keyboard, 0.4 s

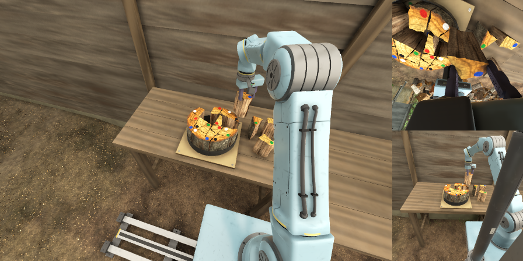R 198 475 558, 4 99 -13, 97 -1 24, 47. Base. Camera 733, 0 79 62, 100 0 0

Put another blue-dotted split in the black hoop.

> a38 r1 s38 e17 x10
